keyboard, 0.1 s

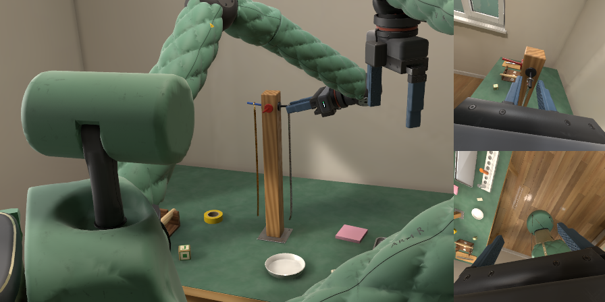R 252 315 930, 0 100 0, 28 0 -96, 110. L 155 523 1607, -89 29 35, 37 0 93, 30. Camera 944, -2 37 93, 100 6 0

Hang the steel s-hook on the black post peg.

L> d5 r2 s2
